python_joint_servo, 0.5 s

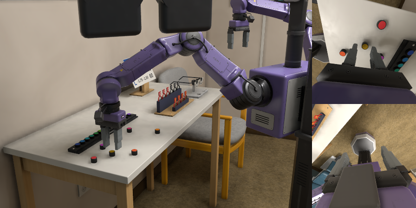R joints 148 24 70 84 95 130 -170, 416 -80 1094, 0 0 -100, 0 -100 0, 94. L joints 149 30 -75 82 48 -76 -126, 225 726 844, 0 0 -100, 86 50 0, 38. Torso joints 558. Base. Camera -726 1169 1309, 80 -53 -30, -56 -83 -2
right.servo_j([2.592, 0.413, 1.222, 1.460, 1.651, 2.262, -2.972])
right.gripper.move(0.094)
left.servo_j([2.593, 0.516, -1.312, 1.431, 0.832, -1.330, -2.205])
left.gripper.move(0.038)
torso.move(0.558)
base.move(0.000, 0.000, 0.000)

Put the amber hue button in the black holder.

right.servo_j([2.591, 0.413, 1.222, 1.461, 1.651, 2.261, -2.970])
left.servo_j([2.553, 0.547, -1.294, 1.424, 0.852, -1.294, -2.233])
left.gripper.move(0.032)
